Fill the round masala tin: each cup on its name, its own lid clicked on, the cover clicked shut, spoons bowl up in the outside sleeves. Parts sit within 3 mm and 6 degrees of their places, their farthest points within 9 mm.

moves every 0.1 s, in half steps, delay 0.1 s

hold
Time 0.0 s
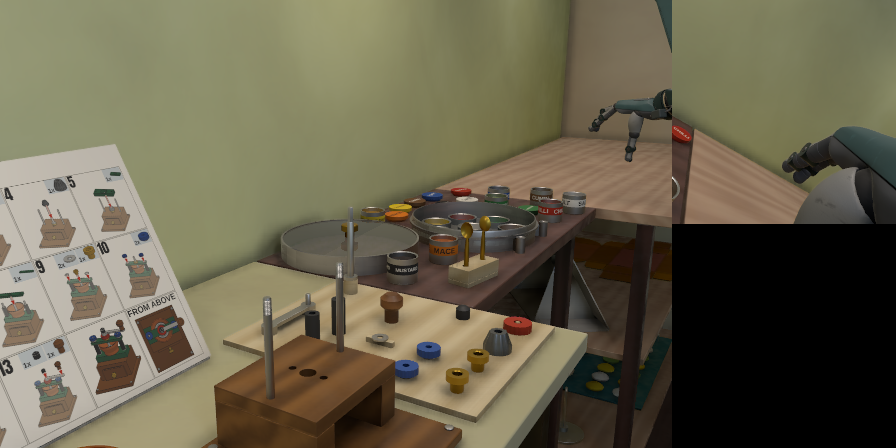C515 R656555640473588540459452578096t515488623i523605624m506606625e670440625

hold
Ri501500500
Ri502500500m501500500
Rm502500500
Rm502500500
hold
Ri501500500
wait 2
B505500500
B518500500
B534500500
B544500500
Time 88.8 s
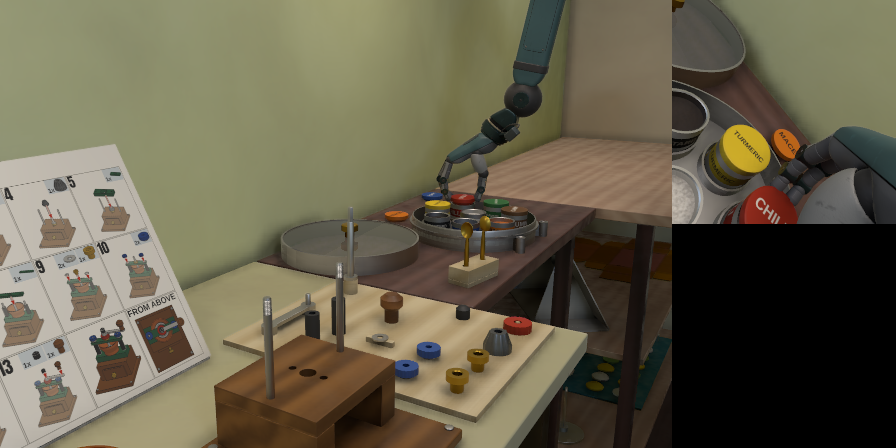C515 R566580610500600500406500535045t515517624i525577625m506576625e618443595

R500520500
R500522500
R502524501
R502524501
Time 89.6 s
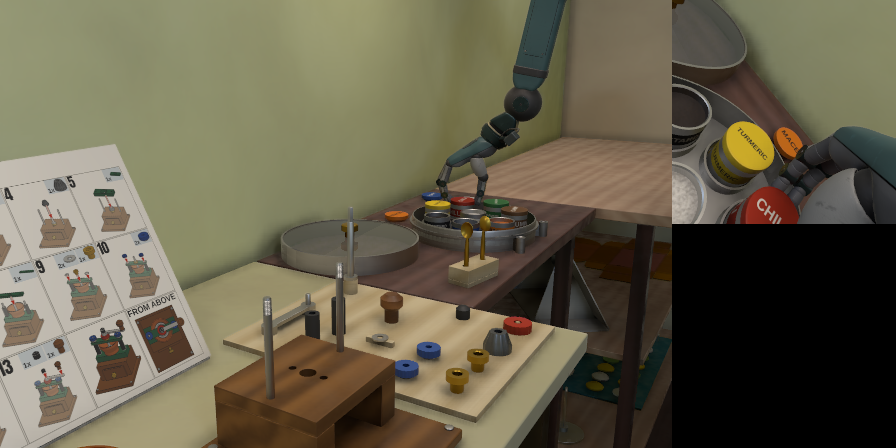C515 R566581610500600500406500535045t515516624i524575625m505575624e617444595

R502486501
hold
R500494500
hold
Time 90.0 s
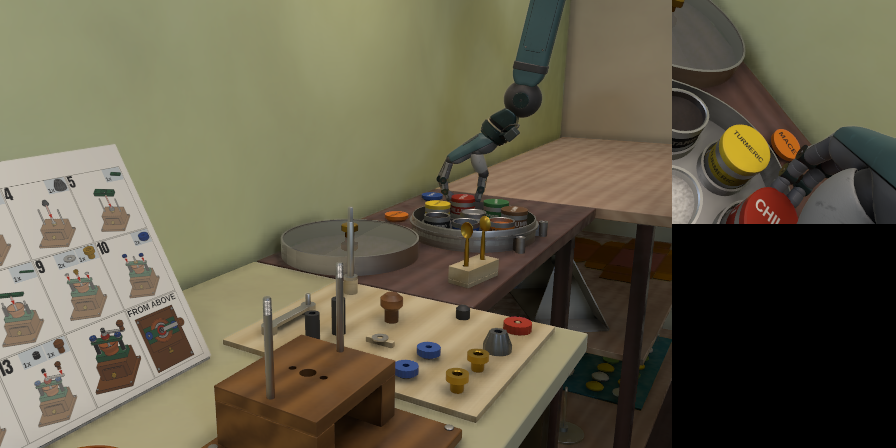C515 R566580610500600500406500535045t515516624i524575625m505575624e618442595

hold
hold
R500506500t502523496i499489499m500490498
R500512500t500501500i500499500m500499500
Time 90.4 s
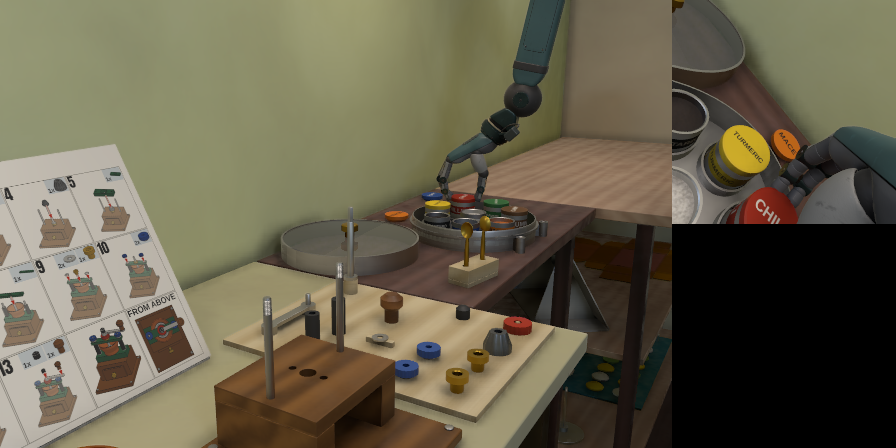C515 R566579610500600500406500535045t515516624i524575625m505575624e618442595

R500510500t500498500i500502500m500502500
Rt500496500i500504500m500504500
Rt500491499i500510500m500510500
R500498500t500492499i500510500m501510500
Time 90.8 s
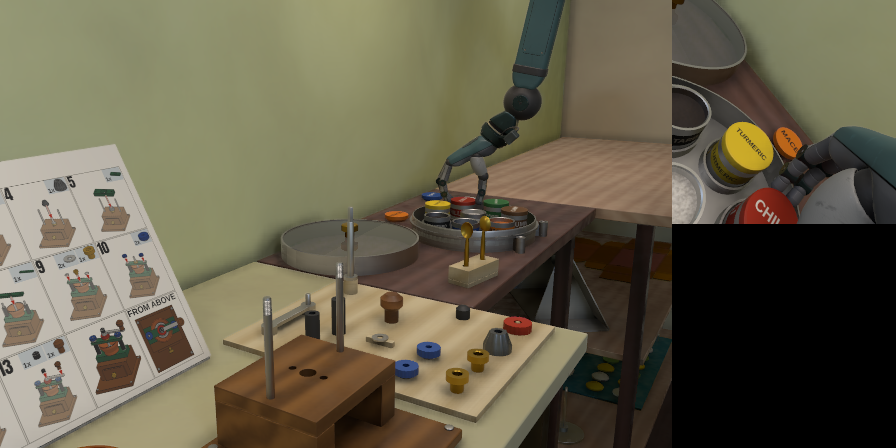C515 R566581610500600500406500535050t515513624i524578625m505577625e618444595

R499488502t500497500i500504500m501505500
R501478507500502500500m501500500
R499476524500504500500
R498482546500508500500t500502500
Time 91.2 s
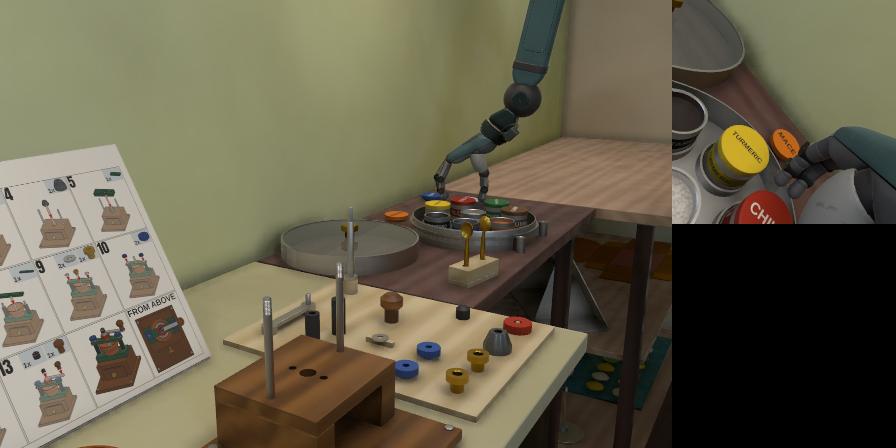C515 R566579611500600500407500536063t515507624i524585625m506585625e618442595

R494496571500514500500
R492506590500516500500
R495516598500516500500
R494522599500516500500
